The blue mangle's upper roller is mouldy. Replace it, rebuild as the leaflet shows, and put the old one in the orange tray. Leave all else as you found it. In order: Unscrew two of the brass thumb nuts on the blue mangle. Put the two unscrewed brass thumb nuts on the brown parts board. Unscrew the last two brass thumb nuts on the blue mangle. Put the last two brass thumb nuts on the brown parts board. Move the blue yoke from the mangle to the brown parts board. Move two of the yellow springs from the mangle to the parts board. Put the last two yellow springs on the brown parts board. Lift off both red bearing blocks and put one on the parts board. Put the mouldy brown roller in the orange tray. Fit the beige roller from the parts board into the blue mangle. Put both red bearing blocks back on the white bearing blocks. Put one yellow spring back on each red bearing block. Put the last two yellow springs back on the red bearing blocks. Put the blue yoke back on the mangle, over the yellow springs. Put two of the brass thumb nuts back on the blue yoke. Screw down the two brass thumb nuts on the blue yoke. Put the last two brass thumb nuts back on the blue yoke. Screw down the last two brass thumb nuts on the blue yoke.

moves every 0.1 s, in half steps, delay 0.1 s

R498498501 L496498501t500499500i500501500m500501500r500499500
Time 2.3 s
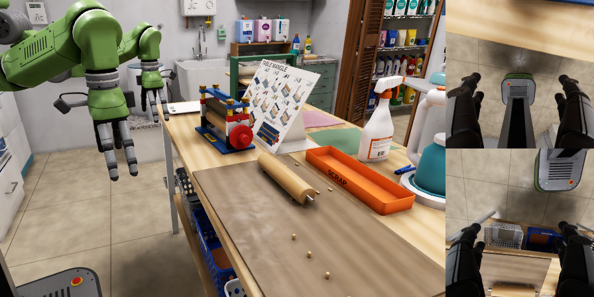C524 R445567394500600500452500588126t518426647i518574647m482574647r482426647e373525411 L441578509500600500548500412126t518574647i518426647m482426647r482574647e366536503

R506496511500508500500t500506500i500494500m500494500r500506500 L494496506t500494500i500506500m500506500r500494500
R519494525500520500500t500512500i500489500m500489500r500511500 L489492512t500488500i500512500m500512500r500488500
R534490543500534500500i500489500m500489500r500511500 L486488520t500488500i500512500m500512500r500488500
R547488556499546498500t500509499i500489499m500489499r500511499 L482486527t500491500i500511500m500511500r500489500
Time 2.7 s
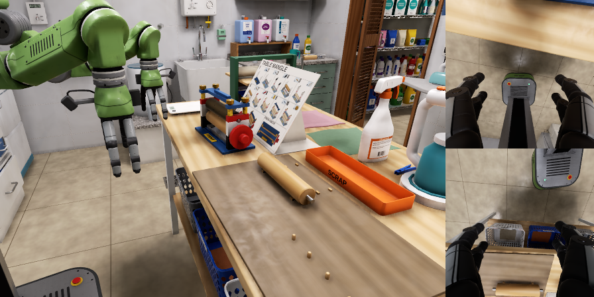C524 R448567397500600500461500592115t518435647i518566647m482566647r482434647e374524411 L439577510500600501548501412115t518565647i518435647m482435647r482565647e366536504

R554486564499554498500t500506500i500489500m500489500r500511500 L478484535t500494500i500511500m500511500r500489500
R557486567502556499500t500505500i500489500m500489500r500511500e556486508 L475482538t500495500i500511500m500511500r500489500
R552484569502556499500t500506500i500488500m500488500r500512500e553488511 L474478541t500495500i500511500m500511500r500489500
R544484569501556497500t500507500i500489500m500489500r500511500 L474478541t500494500i500511500m500511500r500489500
